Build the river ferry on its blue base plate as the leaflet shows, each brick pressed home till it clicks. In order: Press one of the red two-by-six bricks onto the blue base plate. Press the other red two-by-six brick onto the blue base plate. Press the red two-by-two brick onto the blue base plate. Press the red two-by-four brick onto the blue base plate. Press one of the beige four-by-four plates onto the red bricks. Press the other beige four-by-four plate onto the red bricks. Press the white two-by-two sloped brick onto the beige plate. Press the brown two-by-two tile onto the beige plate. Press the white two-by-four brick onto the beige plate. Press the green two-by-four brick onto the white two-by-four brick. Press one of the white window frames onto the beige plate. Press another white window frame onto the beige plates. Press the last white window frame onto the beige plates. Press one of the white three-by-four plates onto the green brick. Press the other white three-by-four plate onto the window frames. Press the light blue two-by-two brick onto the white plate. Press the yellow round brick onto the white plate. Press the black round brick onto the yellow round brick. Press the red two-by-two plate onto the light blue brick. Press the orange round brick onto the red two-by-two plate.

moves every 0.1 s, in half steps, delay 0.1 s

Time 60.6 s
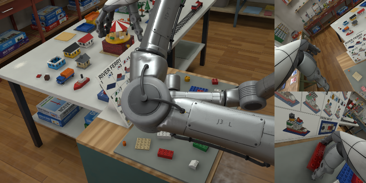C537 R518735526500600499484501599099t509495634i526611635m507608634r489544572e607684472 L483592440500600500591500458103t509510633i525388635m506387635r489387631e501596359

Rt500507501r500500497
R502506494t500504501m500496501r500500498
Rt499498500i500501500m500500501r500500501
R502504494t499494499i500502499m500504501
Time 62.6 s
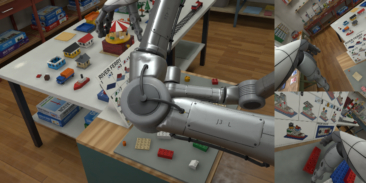C537 R518725525500600497484503599104t509490633i526612635m507613635r489544571e606683473 L483592440500600500591500458103t509510633i525388635m506387635r489387631e501596359

hold
R501510496503500500500e496498505
R499522494504500501500
R500528497
R501526498
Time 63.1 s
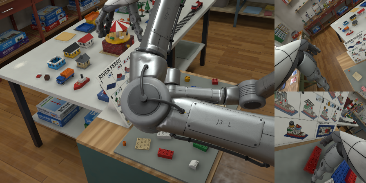C537 R518728525500600498484502599104t509490633i526612635m507613635r489544571e607684473 L483592440500600500591500458103t509510633i525388635m506387635r489387631e501596359

R501520498
R502514497
R502510497
R502506497t501504501i500495501m500498500
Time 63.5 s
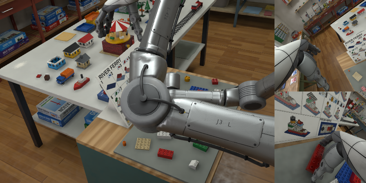C537 R518733525500600498484502599104t509490633i526612635m507613635r489544571e607684472 L483592440500600500591500458103t509510633i525388635m506387635r489387631e501596359

R501504498t501507501i500492501m500494500
Rt502510500i500490500m500491500
R500500497t502510500i500490500m500489500
Rt500498500i500501500m500489500
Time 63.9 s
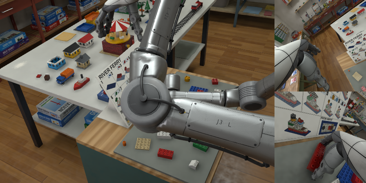C537 R518734525500600498484502599095t510496634i526605635m507608635r489544571e607684472 L483592440500600500591500458103t509510633i525388635m506387635r489387631e501596359

Rt500506501i499496501m500498500
R502498497t501516502i499492501m500496501r500500498
Rt502527501i499488501m500493500r500500497
Rt501528501i499487501m499490500r500500497
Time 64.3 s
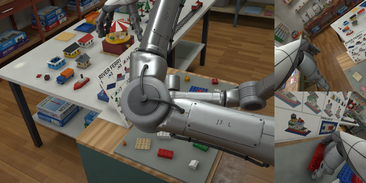C537 R518734525500600498484501599092t510496633i526604635m507604635r489544571e607684472 L483592440500600500591500458103t509510633i525388635m506387635r489387631e501596359

R501496498t501526501i499486501m499489500r500500497
R501488498t501525500r500500497
R503478500500496500500t501525500r500500497
R509474502500488500500t501525500r500500497
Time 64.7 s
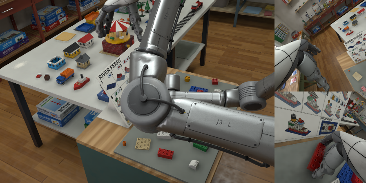C537 R518734525500600498484502599090t510498634i526604635m507604635r489544567e607684472 L483592440500600500591500458103t509510633i525388635m506387635r489387631e501596359

R515474504500480500500t501525501r500501497
R522476507500468500500t501525501r500501497
R530478511500456500500t501525501r500501497
R534482514498448499500t501525501
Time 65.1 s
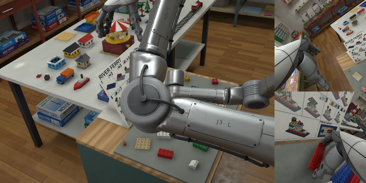C537 R520729526500600499470501596090t510498633i526604635m507604635r489544563e613685475 L483592440500600500591500458103t509510633i525388635m506387635r489387631e501596359

R536482516497444500500t500525501r500501498e569484554
R536484516497442500500t500525501e571476558
R538486517499440502500t500525501m500489500r500502499e568468559
R539488515500440500500t500525501
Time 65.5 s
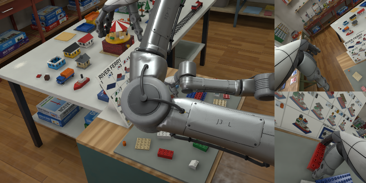C537 R527726530501600498436502577090t510498634i526604635m507604635r489546561e628683485 L483592440500600500591500458103t509510633i525388635m506387635r489387631e501596359

R537488514497442500500t500525500
R537488514497442500500t500525500
R538490517497440500500t500525501
R538490517497440500500t500525501
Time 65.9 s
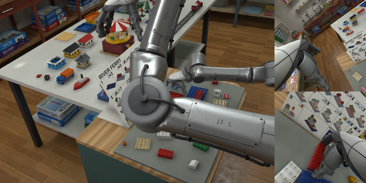C537 R535724533503600499410503544090t510498633i526604635m507604635r489547560e641674497 L483592440500600500591500458103t509510633i525388635m506387635r489387631e500596359

R536490516497442500500t500525501
R536492516498442499500t500525501
R536492516498442499500t500525501
R538492517498440499500t500525501
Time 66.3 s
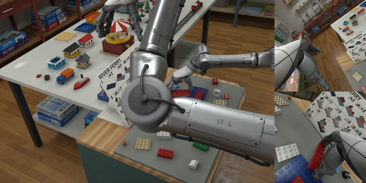C537 R542723537504600500400504502090t510498634i526604635m507604635r489547560e648662507 L483592440500600500591500458103t509510633i525388635m506387635r489387631e500596359

R538494517497440500500t500525501
R536494516497442500500t500525500
R537496514498442499500t500525500
R537496514501442498500t500525501
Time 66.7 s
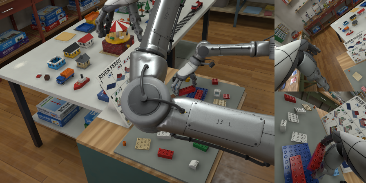C537 R550723540504600501408504461090t510498634i526604635m507604635r489547560e646653513 L483592440500600500591500458103t509510633i525388635m506387635r489387631e500596359

R537498514501442498500t500525501
R537500514500440497500t500525501
R536500513498440499500t500525501
R533504513498446499500t500525501
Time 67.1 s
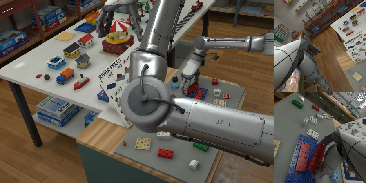C537 R558723544503600504432505426090t510498633i526604635m507604635r489547560e640650515 L483592440500600500591500458103t509510633i525388635m506387635r489387631e500596359

R530508511500456497500t500525501
R521514506500470497500t500525501
R513522500500482497500t500525501
R505522497501492498500t500525501
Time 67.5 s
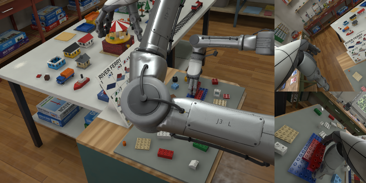C537 R563726547502600504459504409090t510498634i526604635m507604635r489547560e632649515 L483592440500600500591500458103t509510633i525388635m506387635r489387631e500596359

R502516497t501525501
R502518497t501525501
Rt501525501
Rt501525501
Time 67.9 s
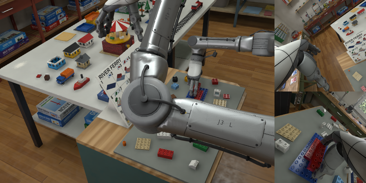C537 R563727547501600503462503407090t510498634i525604635m507604635r489547560e628649514 L483592439500600500591500458103t509510633i525388635m506387635r489387631e500596359

Rt501525501
R504514495t501525501
R504504495t501525501
R501496493t501525501
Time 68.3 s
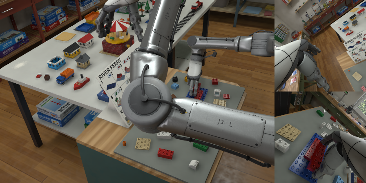C537 R563727547501600501462502407090t510498634i525604635m507604635r489547560e628649514 L483592440500600500591500458103t509510633i525388635m506387635r489387631e501596359

R485494480507504498500t501525501
R471496469508506499500t501525501
R471506469506506499500t501525501
R480516477503504500500t501525501
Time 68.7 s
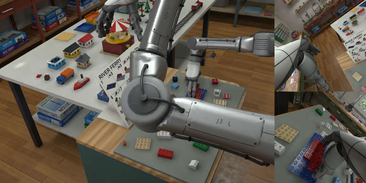C537 R560727544503600505460505408090t510498634i526604635m507604635r489547560e630650514 L483592440500600500591500458103t509510633i525388635m506387635r489387631e500596359

R490524487503504500500t501526501
R496526492503502500500t502527501i498489501m499491500
R499528492t501527501i498489502m499491500
Rt501527501
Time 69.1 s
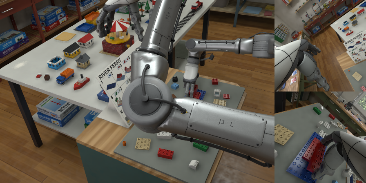C537 R558728542502600504459505409090t510496633i527601635m508602635r489547560e628651513 L484591440500600500591500458103t509510633i525388635m506387635r489387631e500596359

Rt501527501
R499526494t501527501i498489501
Rt501527501
Rt501527501
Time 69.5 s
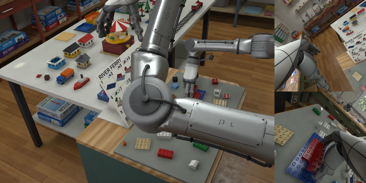C537 R558728542502600502459503409089t510496633i528601635m507601635r489547560e627651513 L483592440500600500591500458103t509510633i525388635m506387635r489387631e501596359

Rt501527501
R502520494t501527501
R502514494t501527501
R499506494t501527501
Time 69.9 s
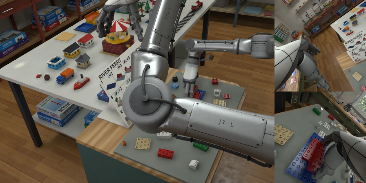C537 R558728542502600503459503409089t510496633i527601635m507601635r489547560e627651513 L483592440500600500591500458103t509510633i525388635m506387635r489387631e501596359

R499498494t501527501
R499492494t501526501
R501486493t501525501
R494486488500496503500t501525501m500491500
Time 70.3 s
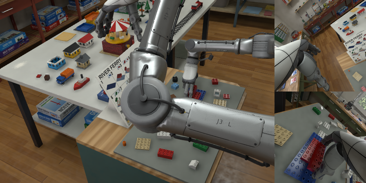C537 R557727541503600505459506409089t510497633i526603635m507602635r489547560e629651513 L483592440500600500591500458103t509510633i525388635m506387635r489387631e500596359

R486490482496492505500t501525501
R483496479t501525501m500490500
R485498483t501525501
R490498490t500525501
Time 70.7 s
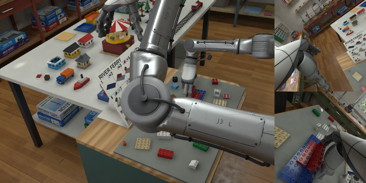C537 R554726538501600504462504408090t510497633i526603635m507603636r489547560e628651513 L483592440500600500591500458103t509510633i525388635m506387635r489387631e500596359

Rt500525501m500488499
R502498497499500502500t500525501
Rt500525501
Rt500525501
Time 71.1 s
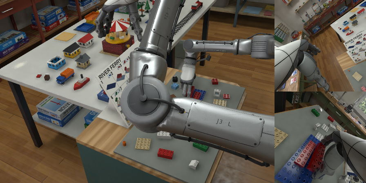C537 R553726538501600503462503408090t510497633i526603635m507603635r489547560e628652513 L483592440500600500591500458103t509510633i525388635m506387635r489387631e500596359

Rt500525501
Rt500525501
R499496494t500525501
Rt500525501
Rt500525501
Rt500525501
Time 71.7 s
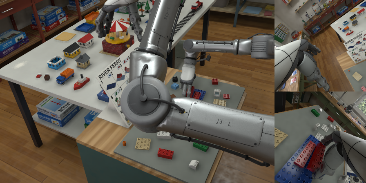C537 R553726538500600503462503408090t510497633i526603635m507603635r489547560e628652513 L483592440500600500591500458103t509510633i525388635m506387635r489387631e500596359

Rt500525501m499488500
Rt500525501
R501500498498504499500t499525501i499487502
R499504502494512501500t499525501
R497510500494512501500t499525501
R501516498497508500500t499525501
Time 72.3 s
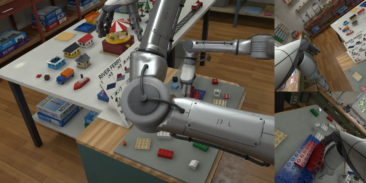C537 R553727538501600501458501409090t510497633i526603635m507604636r489547560e627652512 L483592440500600500591500458103t509510633i525388635m506387635r489387631e500596359

R502516497t499525501
R504514495t499525501i500487501
R504508495t499525501
R504506495t499525501
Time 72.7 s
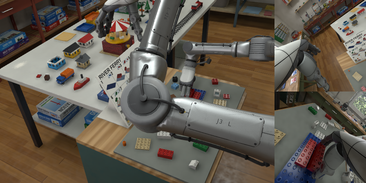C537 R553731538501600500455500411090t510497633i526603636m507604636r489547560e625653511 L483592440500600500591500458103t509510633i525388635m506387635r489387631e500596359

R502502497t499513501i499494501m500494500
Rt500501500i499500500m499500500
Rt500499500i500501500m500501500
Ri500501500m500501500
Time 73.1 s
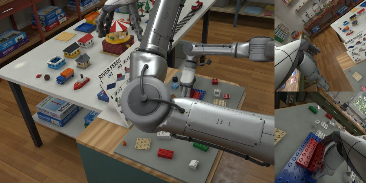C537 R553732538501600500455500411091t510496633i526604636m507604635r489547560e625654511 L483592440500600500591500458103t509510633i525388635m506387635r489387631e500596359

Rt500500501i500501500m500501500
Rt500500501i500501500m500502500
Rt499496500i500503500m500505500
Rt499494499i499504500m500509500r500498505
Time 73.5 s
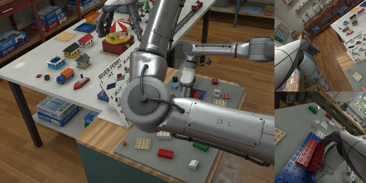C537 R553732538500600500455500411095t509494634i526605635m507606635r489547560e625654511 L483592440500600500591500458103t509510633i525388635m506387635r489387631e500596359

Rt499496499m500509500
Ri499503500m500507500r500499506
Ri500503500m500501500r500499506
Rt500501500m500498500r500499505
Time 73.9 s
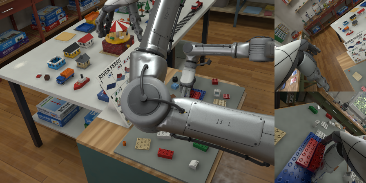C537 R553732538501600500455500411104t509489633i526610635m507615635r489545565e625654511 L483592440500600500591500458103t509510633i525388635m506387635r489387631e500596359

Rm500497500r500499504
Rr500499502
R501492496
R501486496
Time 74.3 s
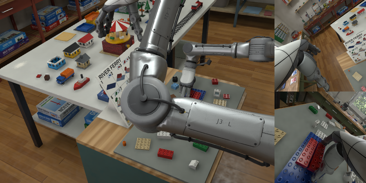C537 R553732538501600500455500411104t509490633i526610636m507613635r489544571e625654511 L483592440500600500591500458103t509510633i525388635m506387635r489387631e500596359

R502486497
hold
hold
hold
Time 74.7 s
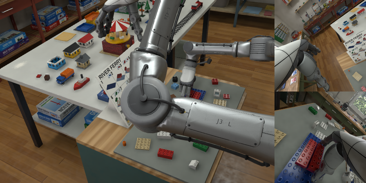C537 R553730538501600500455500411104t509490633i526610636m507613635r489543571e626653511 L483592440500600500591500458103t509510633i525388635m506387635r489387631e500596359

R505496494502496501500
R508496493502494501500t501505501i500501500m500498500
Rt501508501i500497500m500494500
R505498497t502511501i500493500m500491500
Rt502511500i500491500m500490500
